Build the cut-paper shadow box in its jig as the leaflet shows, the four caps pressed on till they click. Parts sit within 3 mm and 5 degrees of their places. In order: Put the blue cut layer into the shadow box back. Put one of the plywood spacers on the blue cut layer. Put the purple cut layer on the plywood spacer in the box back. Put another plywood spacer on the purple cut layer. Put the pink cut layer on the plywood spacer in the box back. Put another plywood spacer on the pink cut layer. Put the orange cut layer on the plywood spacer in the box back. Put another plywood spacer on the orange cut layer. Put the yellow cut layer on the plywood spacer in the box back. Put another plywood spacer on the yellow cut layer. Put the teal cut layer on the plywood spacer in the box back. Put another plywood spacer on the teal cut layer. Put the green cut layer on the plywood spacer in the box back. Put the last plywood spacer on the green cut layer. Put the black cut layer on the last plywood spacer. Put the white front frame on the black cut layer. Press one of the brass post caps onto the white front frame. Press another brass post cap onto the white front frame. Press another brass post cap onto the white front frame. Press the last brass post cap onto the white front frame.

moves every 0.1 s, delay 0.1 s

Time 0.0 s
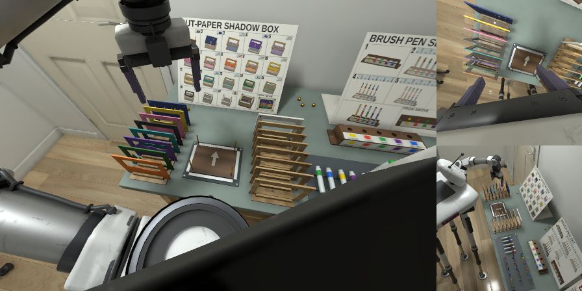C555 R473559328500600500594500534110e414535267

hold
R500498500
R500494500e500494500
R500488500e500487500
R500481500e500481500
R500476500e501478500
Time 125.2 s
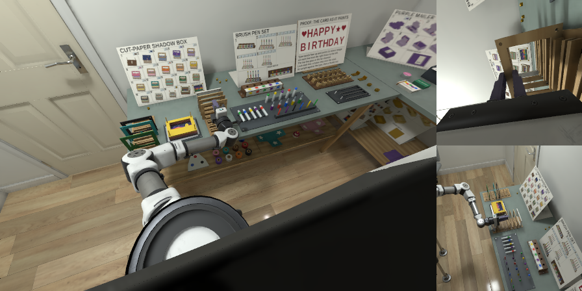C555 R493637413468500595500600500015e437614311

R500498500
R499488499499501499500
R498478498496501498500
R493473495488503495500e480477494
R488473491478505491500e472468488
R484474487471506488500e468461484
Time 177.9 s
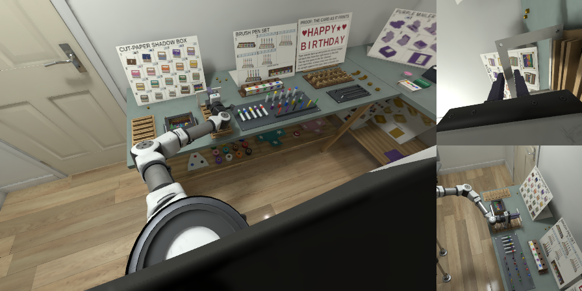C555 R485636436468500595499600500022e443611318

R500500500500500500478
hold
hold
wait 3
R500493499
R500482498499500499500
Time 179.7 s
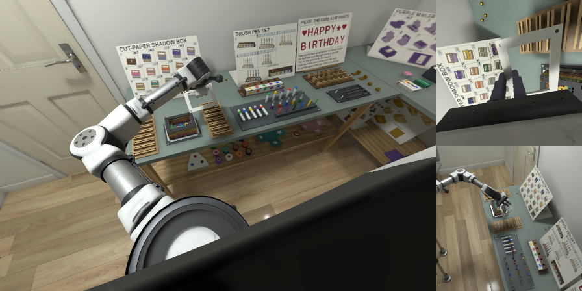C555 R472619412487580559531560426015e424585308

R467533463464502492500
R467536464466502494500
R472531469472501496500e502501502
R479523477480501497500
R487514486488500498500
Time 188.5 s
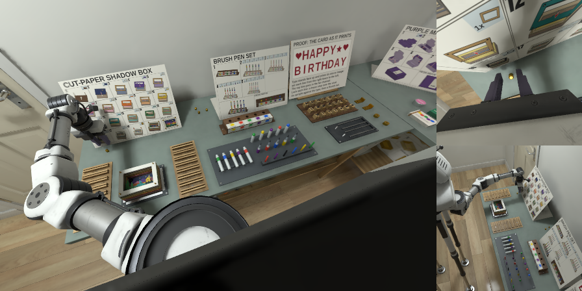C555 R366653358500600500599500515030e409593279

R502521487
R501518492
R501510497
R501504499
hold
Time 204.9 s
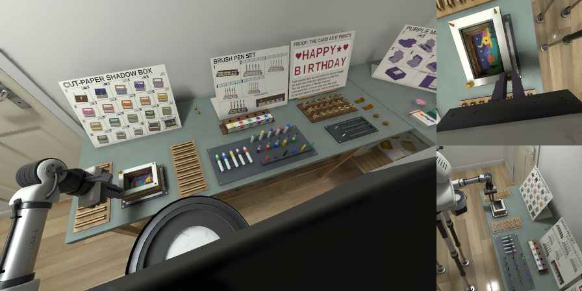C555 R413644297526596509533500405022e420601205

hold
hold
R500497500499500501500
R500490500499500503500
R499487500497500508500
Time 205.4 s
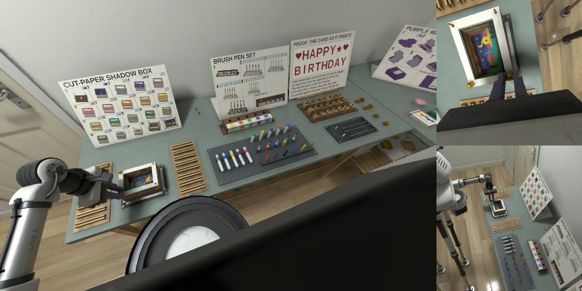C555 R413643297524597508533500405018e419600205

R499490500495500515500e492477503
R499494500494500518500e492478503
R499496500495500515500e493482505
R499497500497500509500e496491503
hold
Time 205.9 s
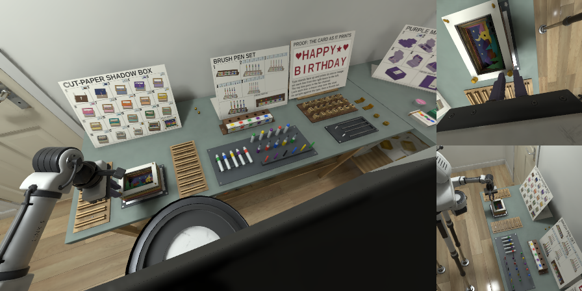C555 R412639297502600501533500405018e416592207

hold
hold
R500501500500500500482
hold
R500500500
hold
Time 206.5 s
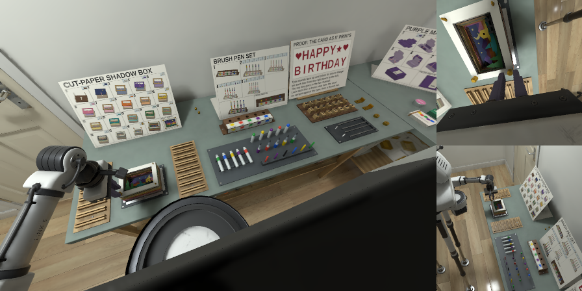C555 R412639297500600500533500405017e416591207

hold
hold
hold
R500503500
R500506500
R500507500
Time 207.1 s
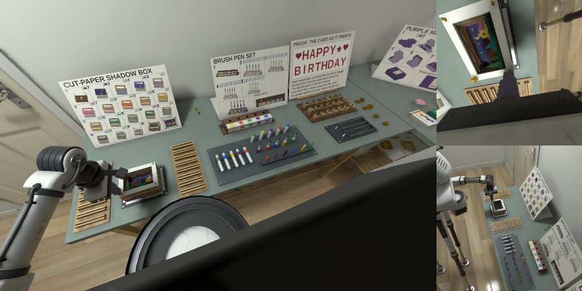C555 R412640297500600500533500405000e416592207

R500506500
hold
hold
R500504500
R500507500
R500509500
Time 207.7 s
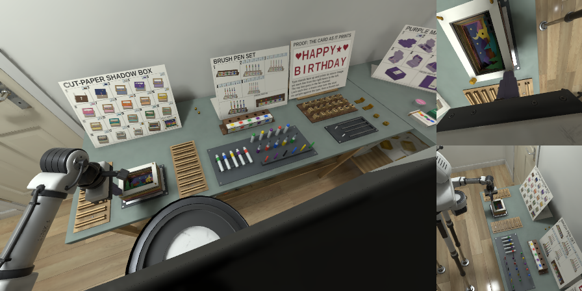C555 R412641297500600500533500405000e416593207

R500511500
R500512500
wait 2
R502499501499501500530
R505487505499503500500
R519484520500509501500
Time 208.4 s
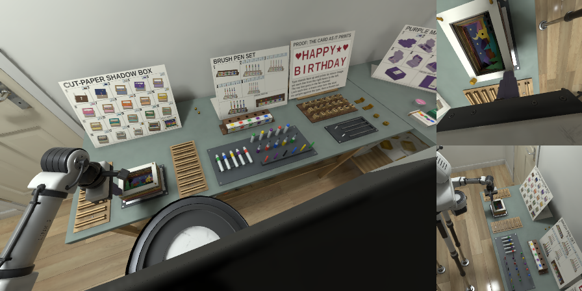C555 R412641297500600500532500405000e416593207

R533488534501517501500e482492535
R543496544501522502500e479494547
R545499547501523502500e480496554
R546499547501523502500e483498560
R546499547502524502500e488498564
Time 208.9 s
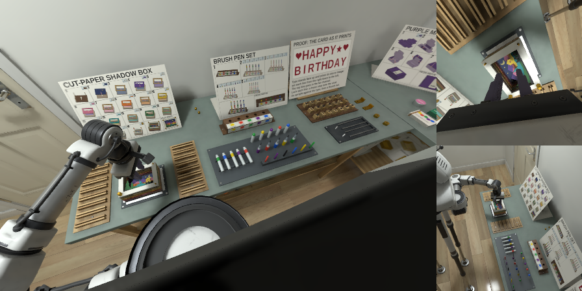C555 R430636316497600501500501400030e408589226

R546499548502524502500e492497566
R546500548502523502500e497497567
R546499547501523502500e502496568
R546499547501523502500e508495569
R546499547502524502500e513495566
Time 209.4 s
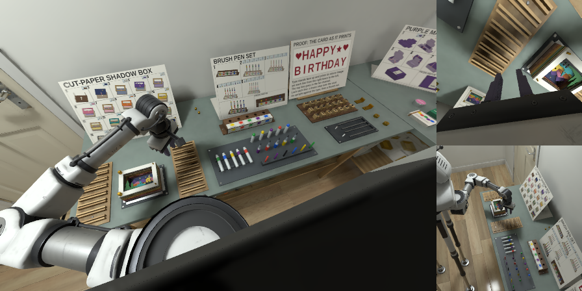C555 R453636340495600505459502409030e404588260

R544500549502524502500e518496564
R537503553502522502500e522497560
R527507557502520502500e523499552
R513512561502518501500e524500545
R501515563502516501500e523501538
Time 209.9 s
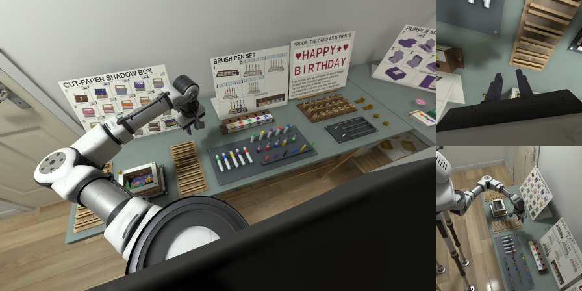C555 R471638368494599509427502431030e414586292

R495517564502514501500e524502535
R494517564502513502500
R493517563502513502500
R493517563502513502500
R493517561502513501500
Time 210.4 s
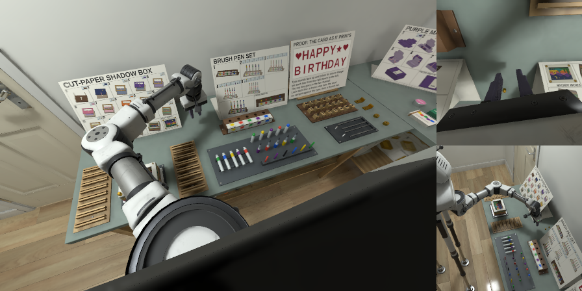C555 R469646400494599512412501452030e427587312

R494517557501512501500e541502533
R494513544501509501500e535499526
R495508531502506501500
R495504516502503501500
hold
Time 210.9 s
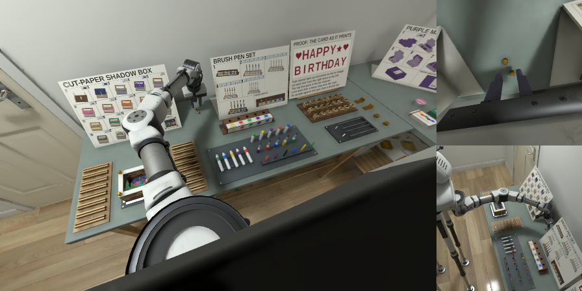C555 R468652423495599513405500467030e446587327

hold
hold
hold
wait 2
R499500501
hold
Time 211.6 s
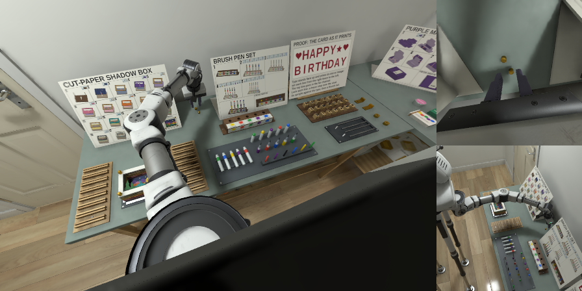C555 R467652423495599514405500467030e447588328

hold
hold
R497510505
R494520510
R495524510
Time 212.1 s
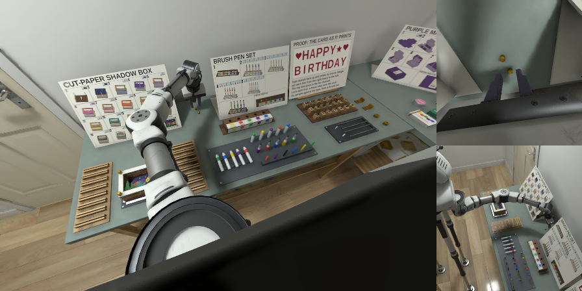C555 R466655425495599514405500467030e448588328

R497519507
R498510503500500500500
R499503501
hold
hold
hold
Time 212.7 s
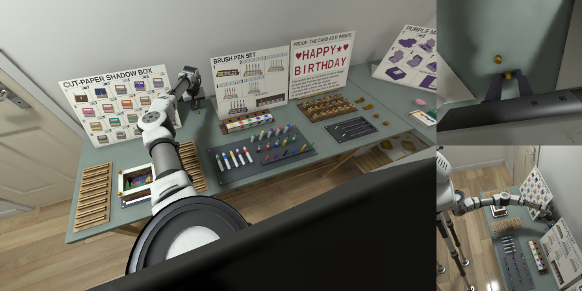C555 R465661427495599514405500468030e453592331

R500500500500500500470
hold
hold
hold
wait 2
R500498499
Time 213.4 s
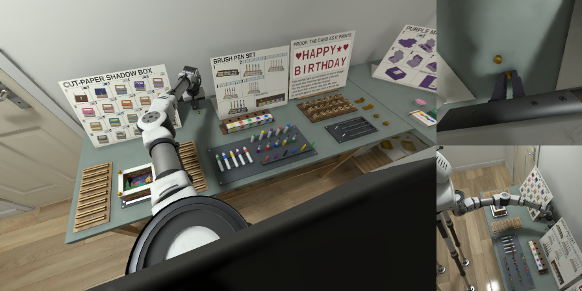C555 R465661427495599514405500468012e453592331

R501488497500499500500
R502476491500495500500
R505473475500486500500e470487485
R508476458500477499500e459489476
R511479445499471499500e458493471
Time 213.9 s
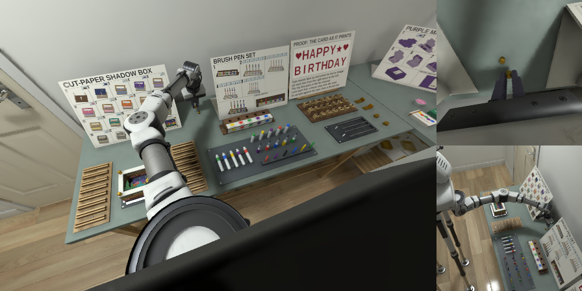C555 R467652418492599514413500451012e442588324

R512479439498468499500e463495471
R513479437498466499500e469496473
R514479437498465499500e473496474
R514479437498466499500e478498477
R511480437498466499500e480500477
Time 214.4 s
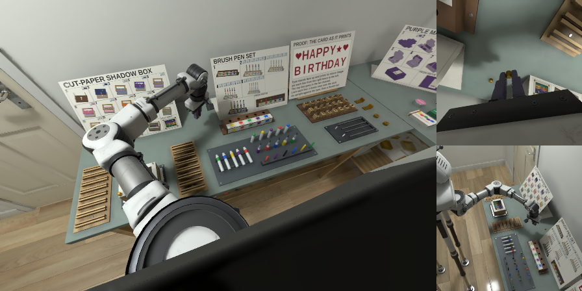C555 R474641387487599508454501411012e426586310

R500483437498468499500e478497473
R487486439498471500500e474485467
R471490444498476500500e469483455
R459494450499481500500e471490449
R452496454499483499500e472497441
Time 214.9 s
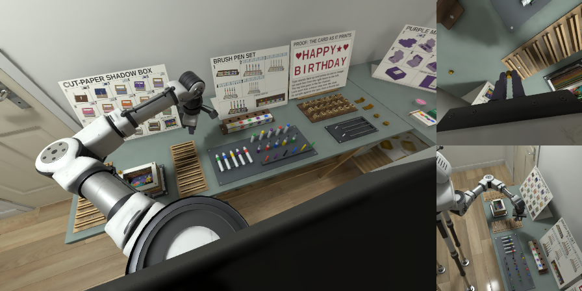C555 R467635359485599501496501400012e415582296

R450498455499484500500e476490439
R449496455499484500500e480479436
R450498455499485500500e485483435
R454500459499486500500e491494441
R461503466500488500500e495500449
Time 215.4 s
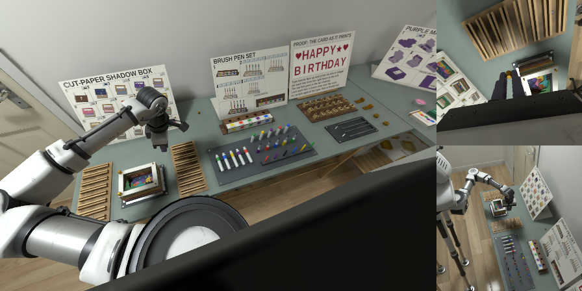C555 R442633336486599497523500403012e404576265

R475511478500493500500
R487517489500497500500
R496514497
hold
hold
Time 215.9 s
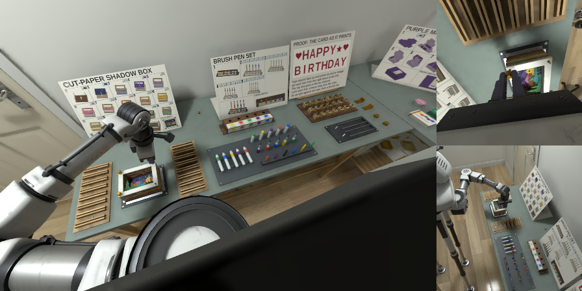C555 R433638328486599495532500405012e403578249

hold
hold
hold
R501500500500499500500
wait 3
R497502498
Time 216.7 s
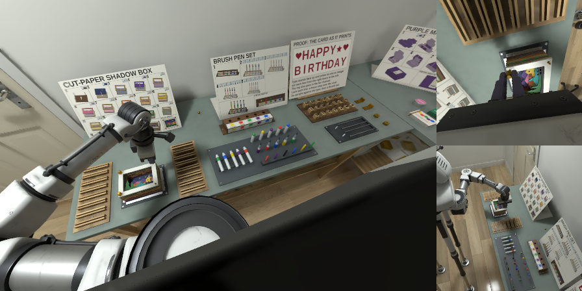C555 R434638328486599495533500405012e403578249

R494504497
R494505497
R497506498
R499507500
R500506500
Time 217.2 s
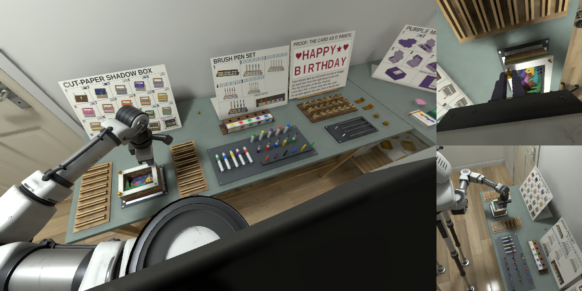C555 R432641327486599495533500405012e403579247

R500504500
hold
R500500500
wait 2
R500502500
R500504500
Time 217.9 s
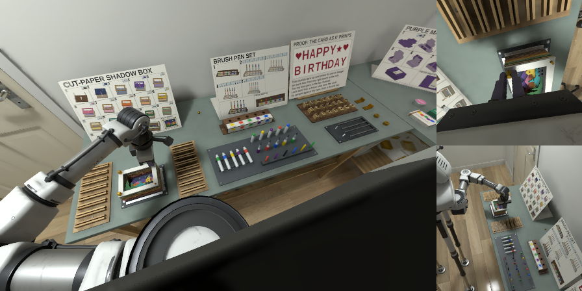C555 R432642327486599495533500405012e403580247

R500506500
R500506500
R500506500
R500507500
R500507500
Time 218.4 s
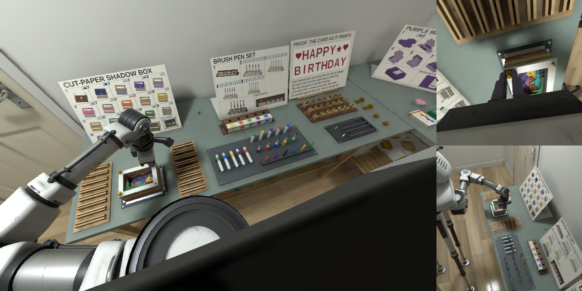C555 R432644327486599496533500405012e403581248

hold
R500503500
R500500500
hold
hold
R499502500
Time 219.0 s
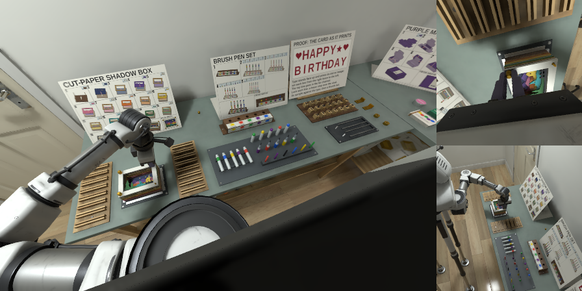C555 R432644327486599495533500405012e403581248

R499505500
R500507500
R500509500
hold
hold
R499505500
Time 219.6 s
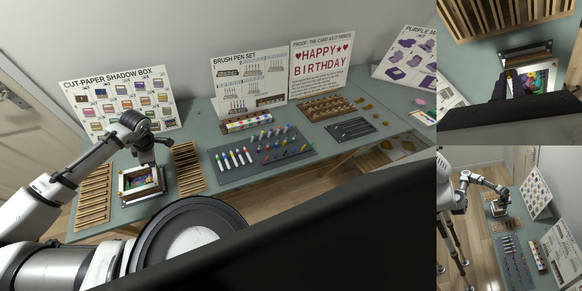C555 R432644327486599496533501405012e403582248

R499502500
R499501500
hold
hold
R500501500500500500518
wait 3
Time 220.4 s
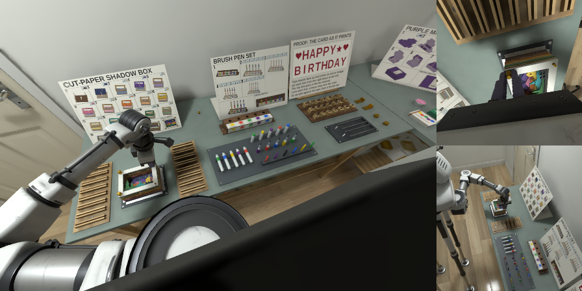C555 R432644327486599495533500405012e403582247

hold
hold
R501494500
R503481501499501500500e499489503
R514476511500503499500e499485516
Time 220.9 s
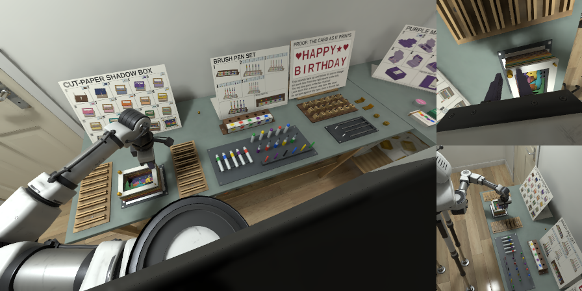C555 R432643327486599495533500405030e403581248

R532484527500507498500
R547494539500510497500
R553497544500511497500
R553498543500510497500
R553499543501510497500e519501563
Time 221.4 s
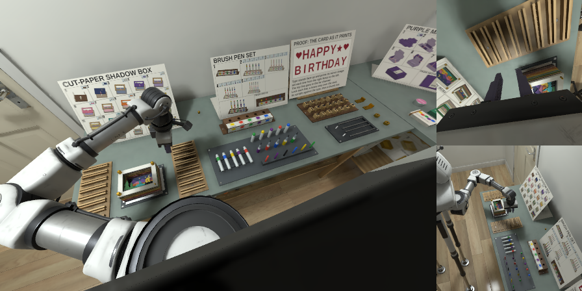C555 R451636343489599497519499402030e405578268

R553499544501511497500e522501559
R553499544501511496500e527501558
R547501547500511496500e529503553
R538505552500510497500
R523510558501509497500
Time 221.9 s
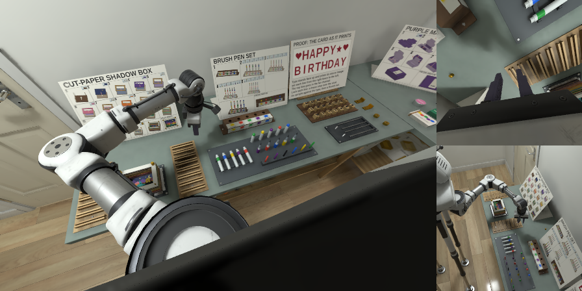C555 R478637370495600498499498400030e420581304

R505518561501508498500
R490521563501507498500e528508530
R484522563501506498500e530507529
R483522562502505498500e533506529
R483522560502505499500
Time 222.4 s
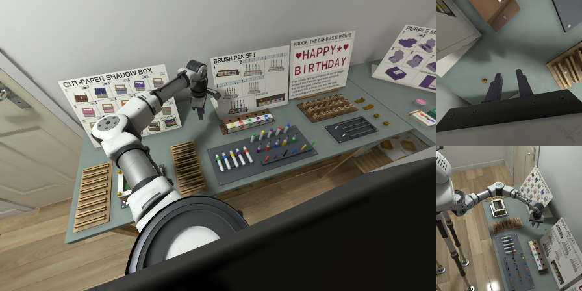C555 R477645398499600498487498401030e433584318

R484520552502505500500
R487515539501504500500
R491509524
R494504511502501500500
hold
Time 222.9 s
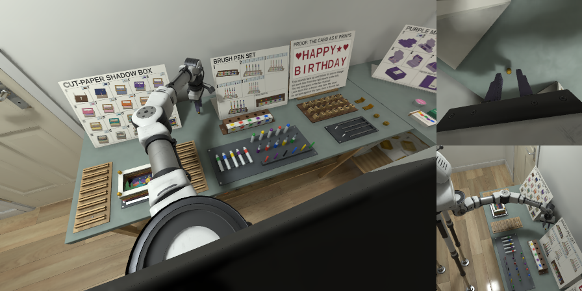C555 R472653418500600499481499402030e452587330

hold
hold
hold
hold
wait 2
R499511499
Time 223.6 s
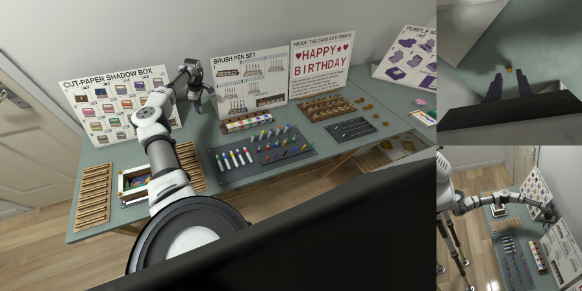C555 R471653418500600500481500402030e451587330

R500520499499500500500
R500523499
R501518500
R500511500
hold
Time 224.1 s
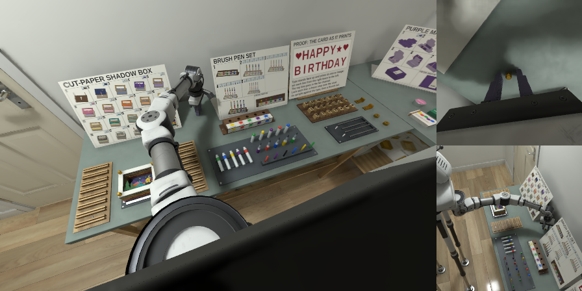C555 R471661418500600499481499402030e453591330

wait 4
R500499500
hold
hold
hold
R501500500500500500470
hold
hold
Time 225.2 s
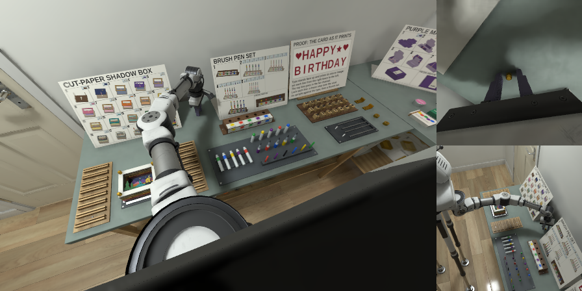C555 R471661418500600500481500402030e453591331

hold
hold
hold
hold
hold
R501493497500499500500
